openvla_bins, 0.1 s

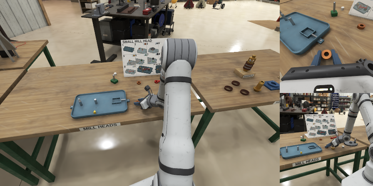R -14 60 925, -63 8 77, 64 -51 58, 33. Base. Head -20 42. Camera 679, 0 -75 -66

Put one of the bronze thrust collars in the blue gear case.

123 121 123 128 126 126 52 128 128 128 128 128
